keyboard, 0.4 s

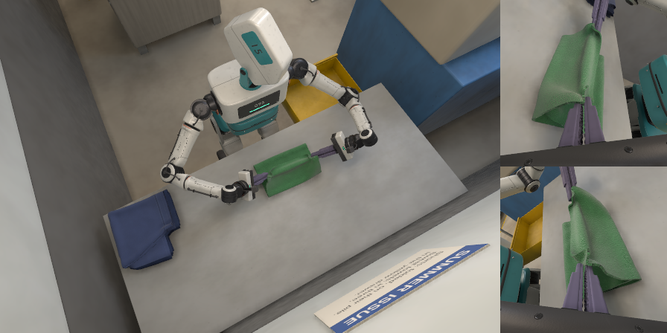R 41 1251 394, 58 64 50, 9 56 -82, 4. L 281 1252 493, -77 64 -6, -52 -57 64, 4. Base. Camera 2154, -2 94 33, 100 2 0

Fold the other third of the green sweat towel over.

R> a4 f13 w8 k5 q11 l7 x4 L> a3 f13 w9 k9 e11 x4
